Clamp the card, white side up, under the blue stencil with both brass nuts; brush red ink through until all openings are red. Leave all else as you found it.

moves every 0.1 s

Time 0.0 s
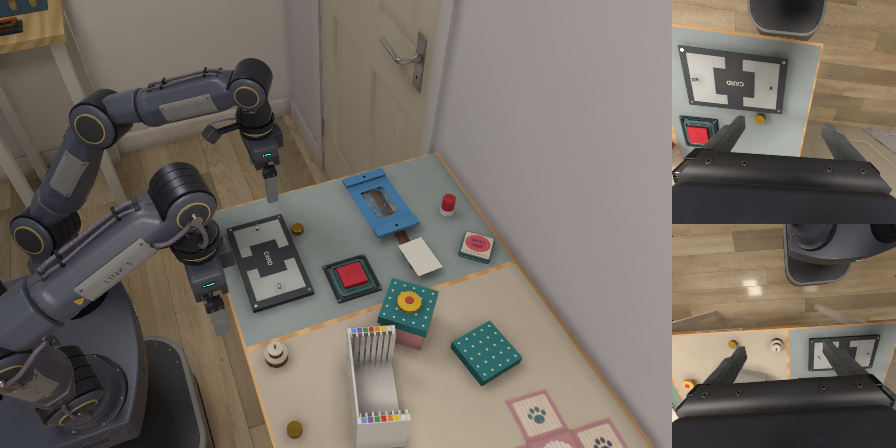C548 R453686375500600500463500593110e390658339 L465704459500600500463500593110e391669467

R499499500 L499499500
B505502506
B517506520
B532513538
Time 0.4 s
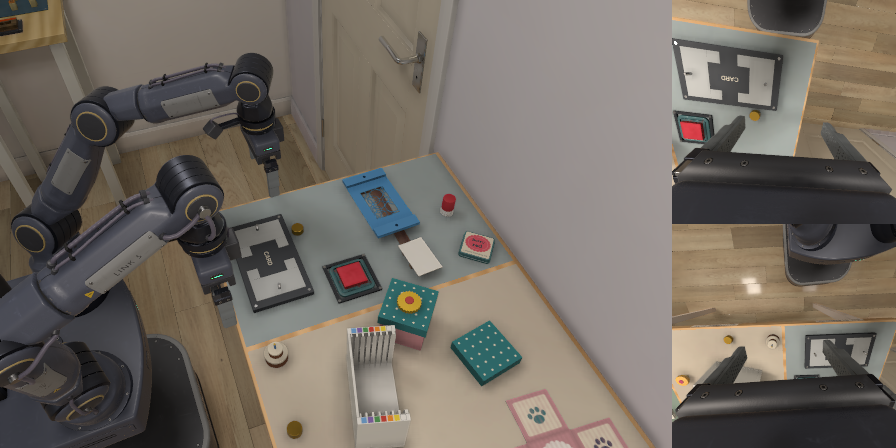C548 R457686381500600500460500591110e394658342 L466703465500600500460500592110e392670469

B543517551
L500501503 B545519554
B537515545
B523509529
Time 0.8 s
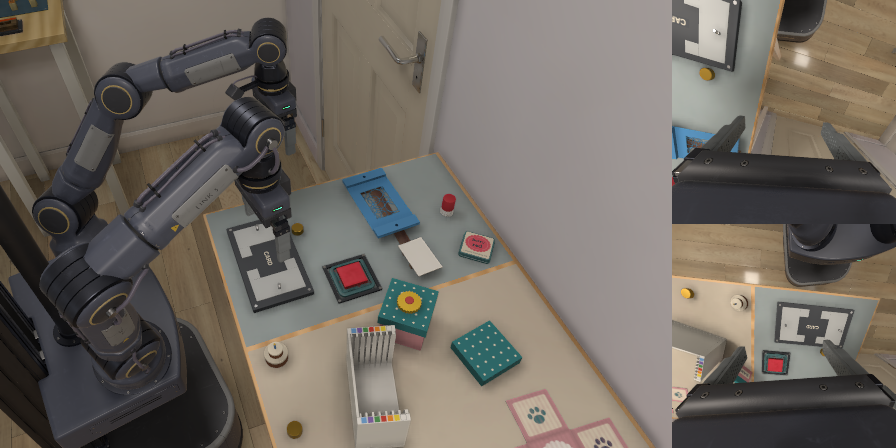C548 R473686411499600500447500585110e415658362 L469704496500600500447500585110e395669488

hold
hold
hold
hold
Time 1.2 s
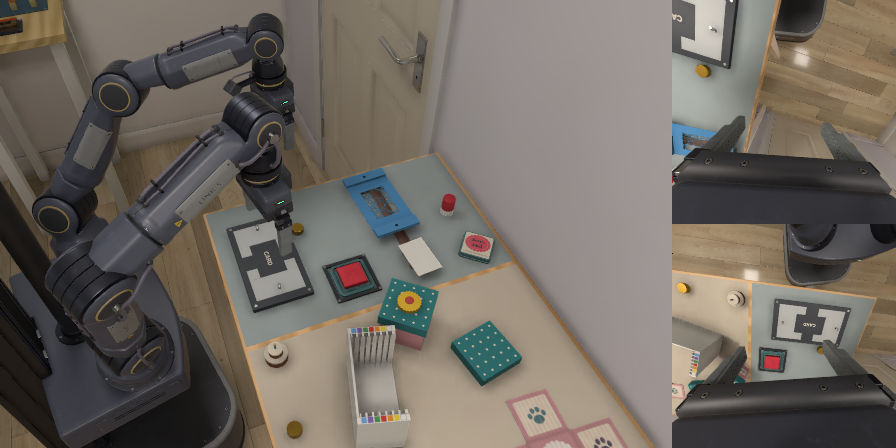C548 R472686412500600500447500584110e418658365 L469703496500600500447500585110e395669490

hold
hold
hold
hold
R499497500 L499497500
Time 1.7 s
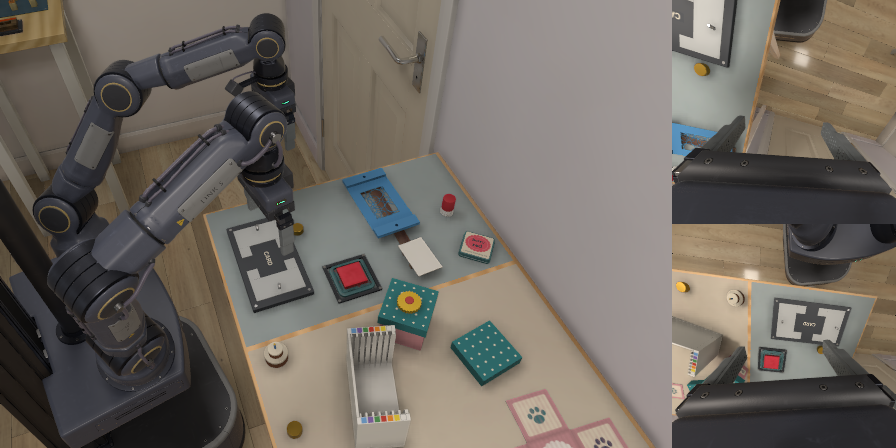C548 R473686412500600500447500585110e418658365 L469704497500600500447500584110e395669491

R499492500e501493501 L499492500e501493500
R499486500e500485500 L499486500e500486500
R498480500e500479500 L499480500e500479501
R498476500e501478501 L499476500e501479500
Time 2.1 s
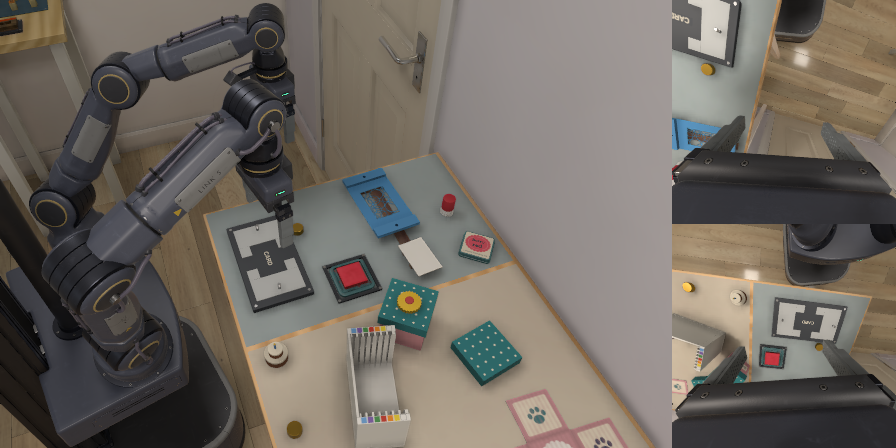C548 R473680412500600500446500584110e418653365 L469697497500600500447500585110e395665491

R499471500e502477503 L499472500e503480499
R499473500e502478502 L498474500e503480499
R499477501e501479501 L498476500e501480500
R499478500e501478500 L498477500e501479500
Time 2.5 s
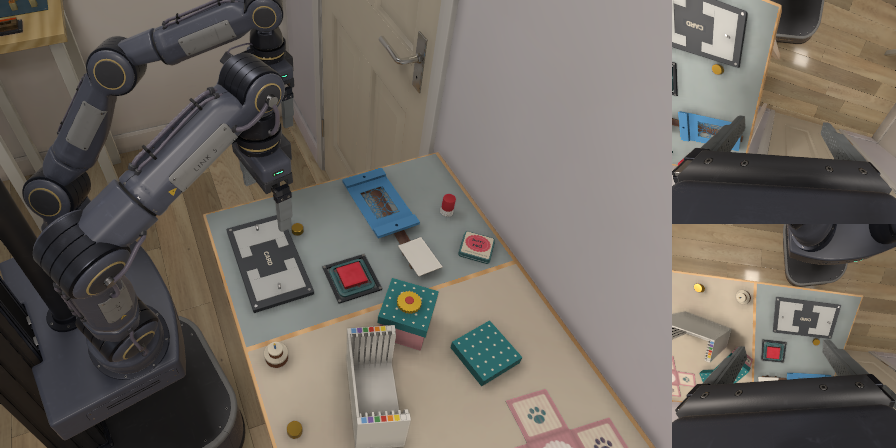C548 R473670412500600500447500585110e418644366 L469687497500600500447500585110e396656490

R498477500e501478501 L499477500e501479500
R498478500e500478500 L499479500e501479500
R499479500e500479501 L499479500e501479500
R499479500e500478500 L499479501e500479500
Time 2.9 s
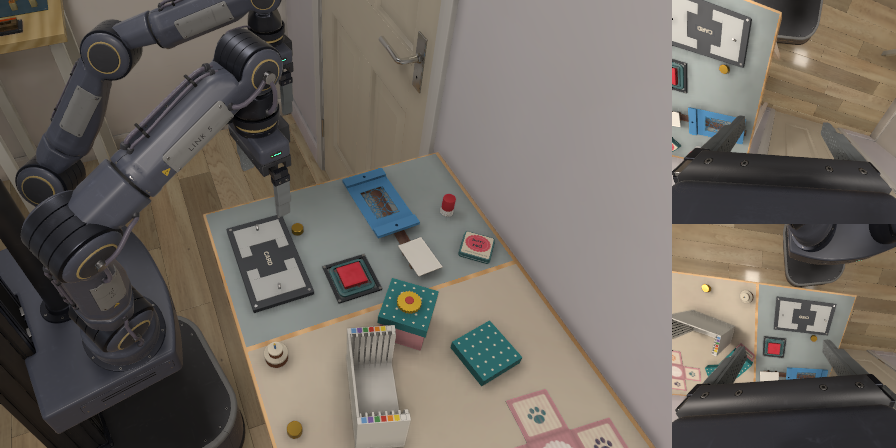C548 R473661412500600500447500585110e418635366 L469678497500600500447500584110e396647490

R499478500e501478500 L499478500e501478500
R498477500e501478500 L499477500e501478500
R499477500e500478501 L498477500e501478500
R498477501e500478501 L498478500e500478501
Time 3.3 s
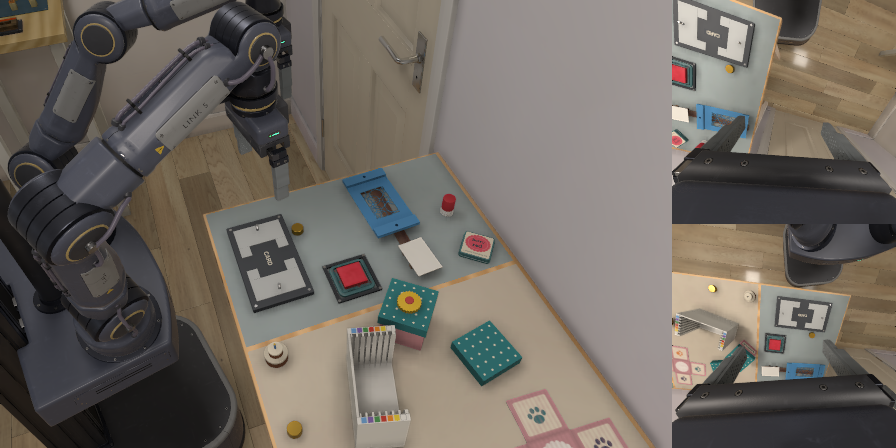C548 R473652412500600500447500585110e418626366 L469669497500600500447500585110e396638490

R498478501e500479501 L498478500e501479501
R499478500e501478500 L499477500e501479500
R499478500e500478500 L499478500e501478500
R499478499e500477500 L499478500e501478500
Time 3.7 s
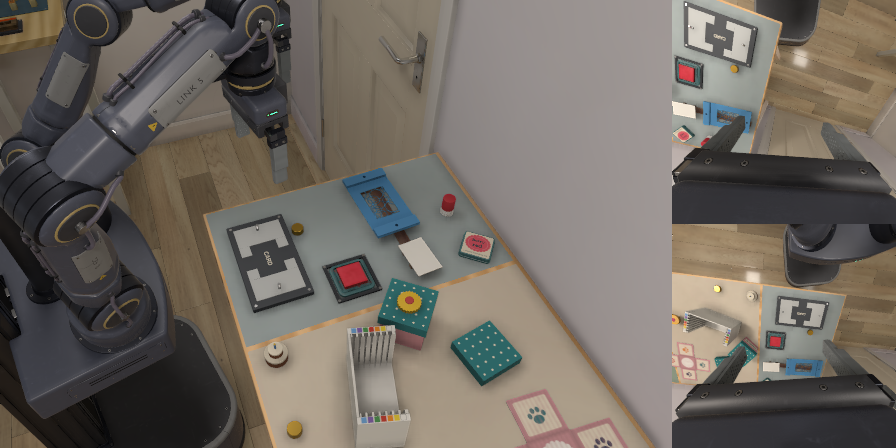C548 R473643412500600500447500585110e419617366 L469660497500600500447500585110e396629490

R498479500e500478500 L498480500e499478501
R498484500e499479499 L498484501e498478501
R498490500e499485499 L498490500e498484501
hold
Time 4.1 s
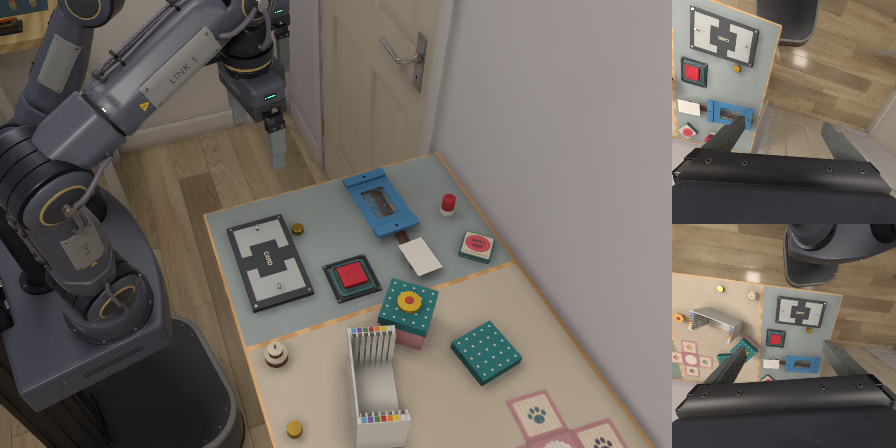C548 R473637412500600500447500584110e418609365 L469655497500600500447500585110e395621491

L499499500
hold
hold
hold
R503503501500498500465
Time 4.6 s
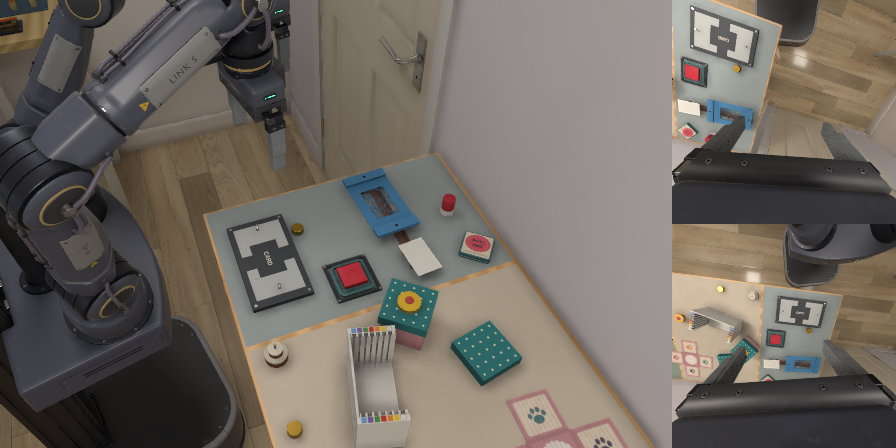C548 R473638412500600500447500585110e418609365 L469655497500600500447500584110e395621491

R508509502500495500500
R516518505500490500500
R523526507500486500500
R530533509500483500500
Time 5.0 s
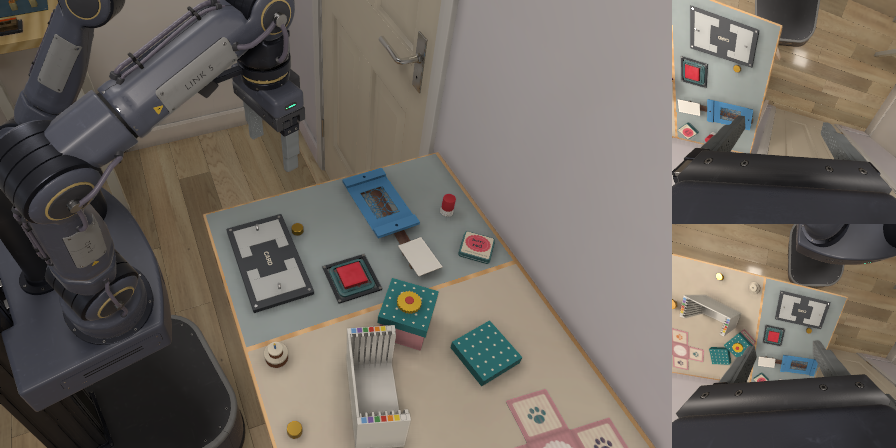C548 R479644414499600500436500577075e420609368 L469655497500600500447500585110e395621491

R533537509500482499500
R535539509500480499500
R534538509500480499500
R534538510500480500500
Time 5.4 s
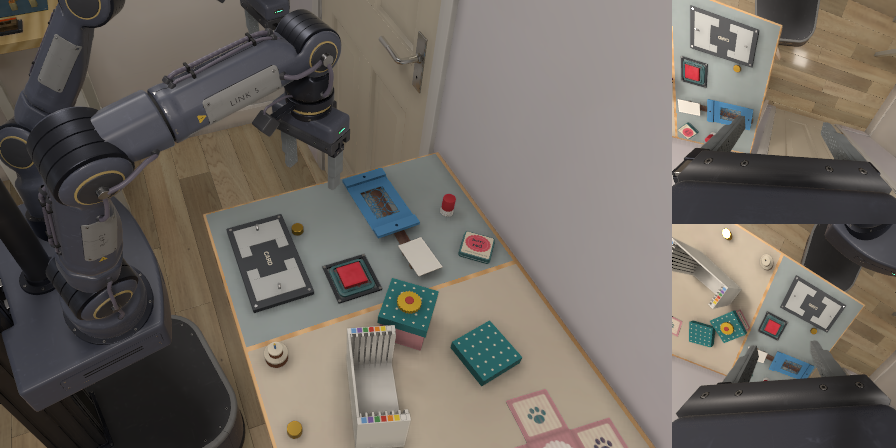C548 R494660417499600499418500557075e429610375 L469655497500600500447500585110e395620491

R534537510500481500500
R535538510501480499500
R535538509501480499500
R534539509500480499500
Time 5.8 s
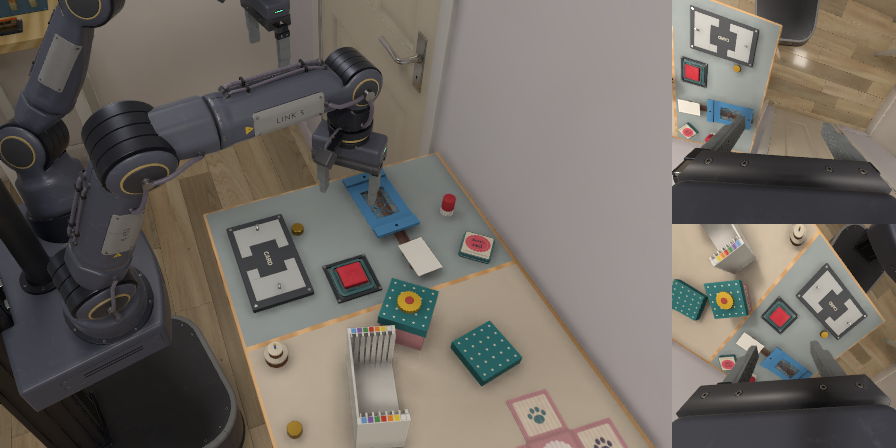C548 R508676421499600500405499532075e440614382 L469655497500600500447500585110e395620491

R534538510500481499500
R534537510500481499500
R534537509500481499500
R534537509500480499500
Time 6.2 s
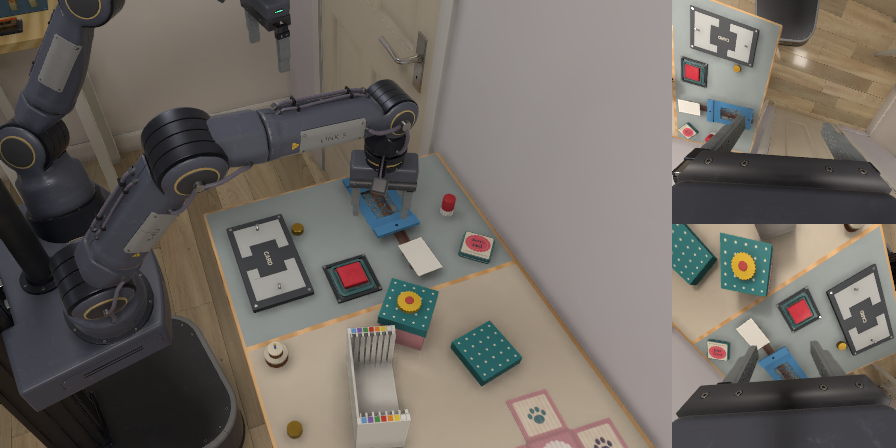C548 R523692425500600499400500505075e454622389 L469655497500600500447500585110e395620491

R534538510500480499500
R534538510501481500500
R532538509501481500500 L498499500
R529536507500482499500
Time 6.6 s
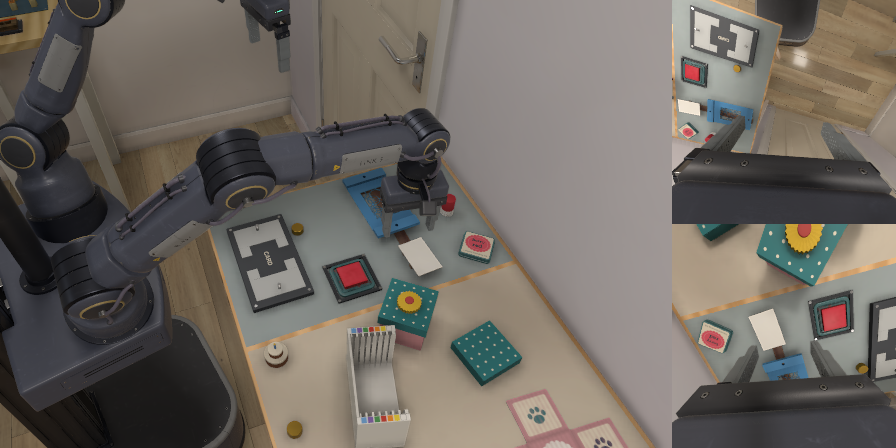C548 R537709428499600500403499477075e468636396 L469655497500600500447500585110e395620491

R524532507500483499500
R515524505500488499500
R506517502500493499500
R500507501500497499500
